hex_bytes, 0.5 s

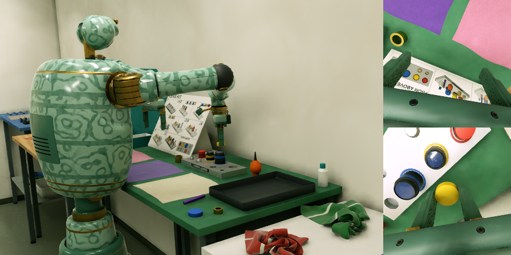R 102 391 1826, 1 100 0, -2 0 100, 35. L -185 333 1976, 1 100 0, -69 1 72, 110. Base. Camera 1336, -1 17 98, 100 5 0

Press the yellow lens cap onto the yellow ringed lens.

A277968438067F3B58C46800800800800800800000800800800
